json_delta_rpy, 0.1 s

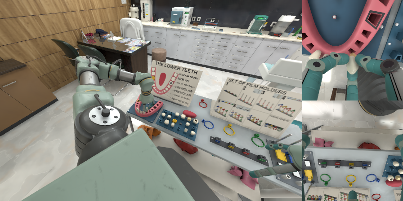R 436 -120 256, 0 0 -100, 0 100 0, 142, tips 0 -82 147, 71 41 147, -71 41 147. L 316 464 81, 0 0 -100, 91 -42 0, 13, tips 0 13 146, 13 -7 146, -12 -8 146. Base. Head 54 46. Camera 71 68 646, 40 56 -72, 81 -58 0

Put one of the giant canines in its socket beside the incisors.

{"right": {"position": {"x": 0.5, "y": 0.1, "z": -0.2}}, "left": {"position": {"x": 0.1, "y": 0.5, "z": -0.2}, "grip": 0.00}}
